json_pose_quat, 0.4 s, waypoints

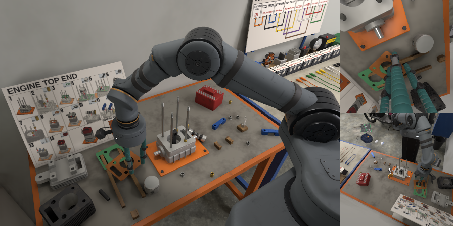R 506 242 45, 0 0 -100, -94 -35 0, 45. Base. Camera 35 383 684, 65 -39 -65, -50 -86 2
{"arm": {"position": [0.506, 0.242, 0.045], "rotation": [0.000, -0.821, 0.571, 0.000], "gripper": 0.045}, "base": [0.000, 0.000, 0.000]}

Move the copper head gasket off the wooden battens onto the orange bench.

{"arm": {"position": [0.506, 0.242, 0.023]}}
